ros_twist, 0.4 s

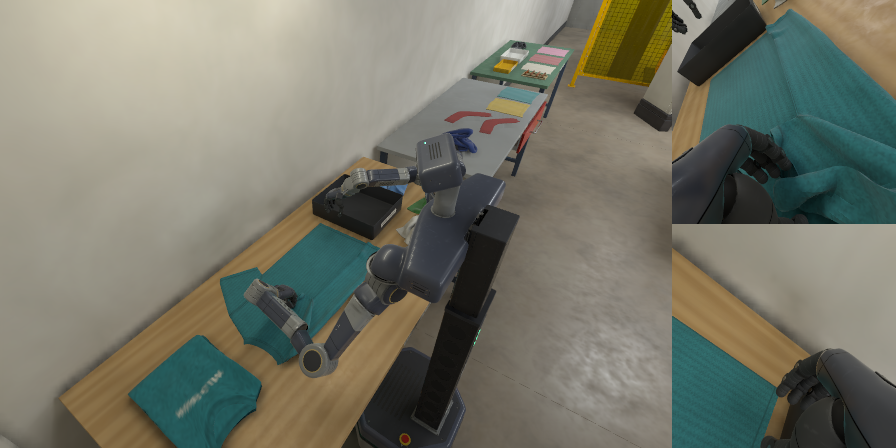R 550 -188 973, 0 0 -100, 100 0 0, 42, tips 15 18 125, 21 75 126, 4 76 126, -13 76 121, -28 77 110. L 455 255 835, -1 0 -100, -10 100 0, 47, tips 15 -16 125, 21 -78 125, 4 -78 125, -12 -79 122, -28 -81 109. Base. Camera -201 867 1987, 44 -63 -64, -82 -57 0

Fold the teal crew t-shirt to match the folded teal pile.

right_twist: {linear: {x: 0.000, y: 0.000, z: 0.000}, angular: {x: 0.00, y: 0.00, z: 0.00}}
right_gripper: {position: 0.042}
right_thumb: {thumb_x: 0.000, thumb_y: 0.000, thumb_z: 0.000}
right_index: {index_x: 0.000, index_y: 0.000, index_z: 0.000}
right_middle: {middle_x: 0.000, middle_y: 0.000, middle_z: 0.000}
right_ring: {ring_x: 0.000, ring_y: 0.000, ring_z: 0.000}
right_little: {little_x: 0.000, little_y: 0.000, little_z: 0.000}
left_twist: {linear: {x: 0.001, y: -0.002, z: -0.010}, angular: {x: 0.00, y: -0.01, z: -0.02}}
left_gripper: {position: 0.045}
left_thumb: {thumb_x: 0.000, thumb_y: -0.003, thumb_z: 0.000}
left_index: {index_x: 0.000, index_y: 0.004, index_z: 0.000}
left_middle: {middle_x: 0.000, middle_y: 0.005, middle_z: 0.000}
left_ring: {ring_x: 0.000, ring_y: 0.004, ring_z: 0.000}
left_little: {little_x: 0.001, little_y: 0.002, little_z: 0.000}
cmd_vel: {linear: {x: 0.000, y: 0.000}, angular: {z: 0.000}}
